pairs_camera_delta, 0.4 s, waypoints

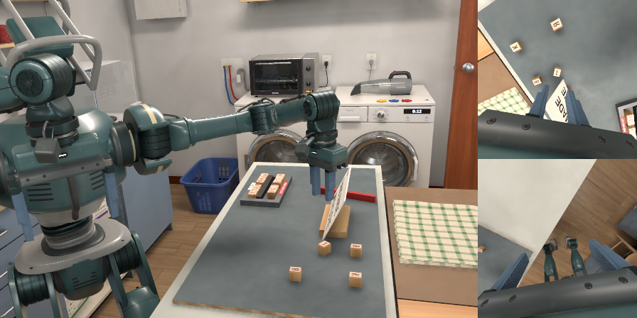R -247 90 650, 7 94 33, -87 22 -45, 110. L 196 78 1023, 9 93 35, -60 -24 77, 31. Base. Camera 1456, -7 -94 -33

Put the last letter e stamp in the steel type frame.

R: position x=+0 y=+0 z=+0 | L: position x=+13 y=+125 z=+49 rotation rx=-0.1 ry=-0.2 rz=+0.0 | base forward=+0 left=+0 turn_left=+0.0
